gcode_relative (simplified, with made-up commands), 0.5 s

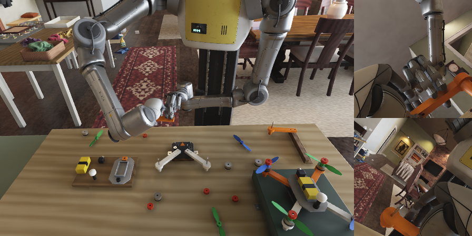R 408 -136 1014, -46 -7 -88, -87 -17 47, 32, tips 15 26 134, 25 75 135, 6 74 135, -11 44 71. L 387 -83 1017, 88 15 -46, -46 -3 -89, 7, tips 16 -37 134, 25 -60 135, 7 -59 135, -11 -46 60. Base. Camera 1029 220 1532, -74 -31 -59, -37 93 -3

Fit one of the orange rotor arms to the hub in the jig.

T1 G91 G1 X0.0 Y0.0 Z0.0 A0.0 B0.0 C0.0 S19.8
T1 M100 (thumb) 0.7 5.6 -0.9
T1 M100 (index) 0.3 -7.6 -0.3
T1 M100 (middle) 0.0 -8.5 0.0
T2 G91 G1 X0.0 Y0.0 Z0.0 A0.0 B0.0 C0.0 S0.0
T2 M100 (thumb) 0.0 0.0 0.9
